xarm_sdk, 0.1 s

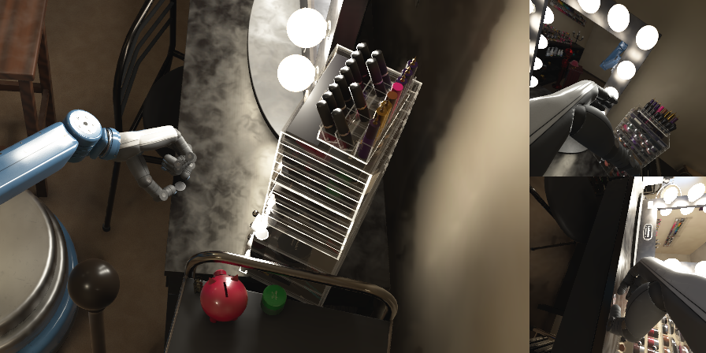R 572 -47 7, 66 -40 -64, 54 84 2, 14, tips 24 41 155, 25 92 156, 9 62 106, -14 57 94, -30 56 85. L 586 88 516, 50 -78 -38, -85 -52 -6, 136, tips 21 15 175, 30 -148 177, 6 -149 178, -18 -150 173, -40 -147 146. Camera 575 -1093 1608, 9 56 -82, 99 2 12
right.set_servo_cartesian([571.6, -46.6, 6.9, 178.4, 50.4, 146.4])
right.set_gripper_position(90)
right.move_thumb(24.1, 41.2, 154.7)
right.move_index(24.5, 91.7, 156.4)
right.move_middle(9.1, 62.1, 105.7)
right.move_ring(-13.9, 57.1, 93.7)
right.move_little(-29.9, 55.5, 84.7)
left.set_servo_cartesian([586.2, 88.3, 516.3, -170.9, -67.5, -66.9])
left.set_gripper_position(850)
left.move_thumb(21.3, 15.4, 175.3)
left.move_index(29.9, -148.4, 177.0)
left.move_middle(5.6, -149.0, 177.9)
left.move_ring(-17.8, -149.9, 172.6)
left.move_little(-39.9, -147.0, 145.9)

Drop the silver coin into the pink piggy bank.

right.set_servo_cartesian([572.3, -46.3, 5.4, 178.4, 50.4, 146.4])
right.set_gripper_position(91)
right.move_thumb(24.2, 41.3, 154.8)
right.move_index(24.7, 92.4, 156.6)
right.move_middle(8.8, 61.5, 105.1)
right.move_ring(-13.9, 57.1, 93.8)
right.move_little(-29.5, 55.6, 84.8)
left.set_servo_cartesian([586.4, 88.3, 516.1, -170.8, -67.5, -67.0])
